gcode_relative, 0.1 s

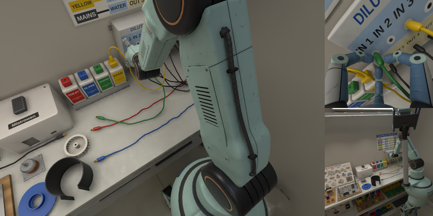R 630 -30 220, 92 -14 -35, -38 -31 -87, 25, tips 0 -21 133, 17 10 132, -18 10 132. Base. Head -32 58. Camera 28 174 695, 45 -28 -85, -53 -85 0

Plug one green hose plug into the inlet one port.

G91 G1 X-3.1 Y0.5 Z-0.4 A0.0 B-3.6 C1.5 S23.3
